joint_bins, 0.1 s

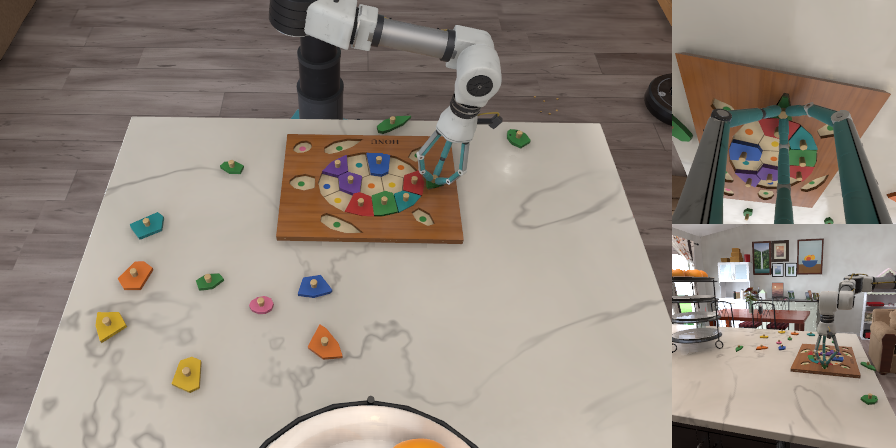R joints 87 64 -96 82 89 -88 106, 548 -540 43, -13 -5 -99, 5 -100 5, 8, tips 0 -11 199, 8 4 198, -9 5 198. Torso joints 438. Base. Camera 697 -1412 1013, -25 55 -80, 91 41 0

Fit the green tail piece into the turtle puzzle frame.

128 128 128 128 128 128 128 11 128 129 128 127 127 128 128 128 128 128 128 128 128
